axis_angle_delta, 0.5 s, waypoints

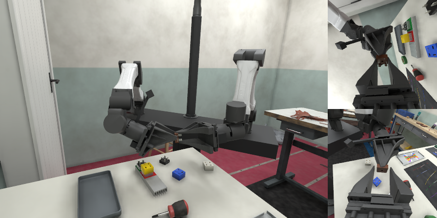R 465 92 150, -26 88 -39, 93 34 15, 42. L 456 109 144, 65 -75 -8, 8 17 -98, 28. Camera 967 287 379, -88 -40 -26, -42 91 2

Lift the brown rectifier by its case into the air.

right position: 0.1 0.0 0.1; rotation: 0.30 -0.90 -0.32 0.2
left position: 0.0 0.0 0.0; gripper: 1.8
